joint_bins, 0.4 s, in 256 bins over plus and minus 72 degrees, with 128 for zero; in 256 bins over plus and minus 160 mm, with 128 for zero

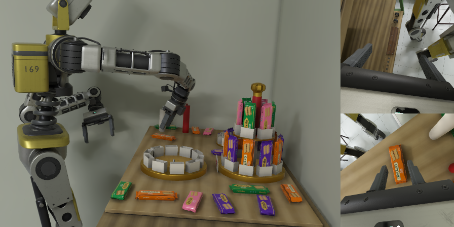R joints 87 15 -107 67 -60 69 -87, 469 -9 924, -27 32 -91, 76 65 0, 46. L joints -25 7 1 134 48 -105 71, 211 113 859, -5 -62 -78, -82 47 -32, 110. Torso joints 469. Base. Camera -166 -1388 1292, 42 88 -20, 91 -42 4

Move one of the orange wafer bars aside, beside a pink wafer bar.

125 127 128 126 127 127 127 107 128 128 128 128 128 128 128 255 128 128 128 128
